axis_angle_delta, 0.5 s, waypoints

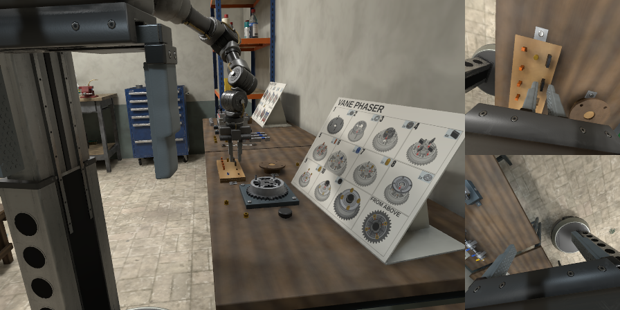R 350 -451 296, 0 0 -100, -100 -9 0, 110. L 300 390 44, -1 0 -100, 96 30 -1, 19. Base. Camera 493 -627 352, -19 94 -27, 98 19 -3

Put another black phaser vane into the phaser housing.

right position: 0.0 0.0 0.0
left position: 0.0 0.0 -0.4; rotation: -0.11 -0.98 -0.15 0.6; gripper: 0.0
base: 0.0 0.0 0.0
